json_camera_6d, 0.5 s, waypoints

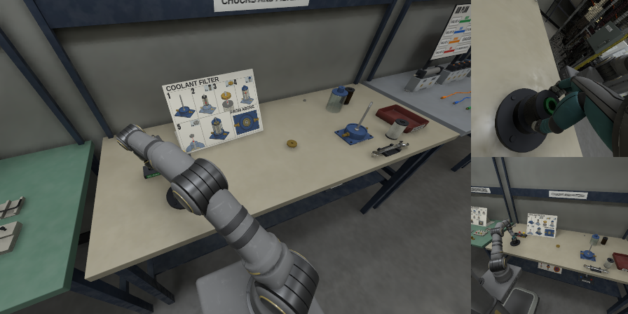R -195 94 665, 0 70 71, 94 25 -24, 51, tips 13 8 105, 20 71 106, 5 71 105. Base. Camera 608, 0 -70 -71
{"arm": {"position": [-0.195, 0.094, 0.665], "rotation": [0.344, -0.670, 0.658, 0.939, 0.247, -0.240], "gripper": 0.051, "thumb": [0.013, 0.008, 0.105], "index": [0.020, 0.071, 0.106], "middle": [0.005, 0.071, 0.105]}, "base": [0.000, 0.000, 0.000]}

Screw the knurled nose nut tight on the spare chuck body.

{"arm": {"position": [-0.195, 0.093, 0.665], "rotation": [0.028, -0.714, 0.700, 1.000, 0.021, -0.019], "gripper": 0.054, "thumb": [0.013, 0.006, 0.105], "index": [0.020, 0.072, 0.106], "middle": [0.005, 0.072, 0.105]}, "base": [0.000, 0.000, 0.000]}
